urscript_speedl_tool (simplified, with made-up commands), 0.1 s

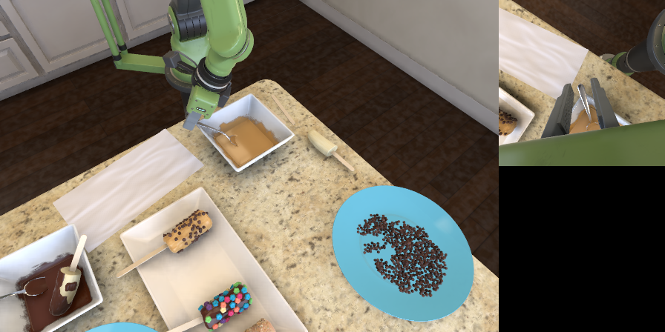R -122 536 459, -42 91 4, 10 0 100, 30. Camera 608, 2 84 54, 100 -2 0

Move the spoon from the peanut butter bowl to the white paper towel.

speedl(in_tool([0.002, -0.002, 0.018, 0.00, 0.00, 0.00]), a=5)
rq_move(234)
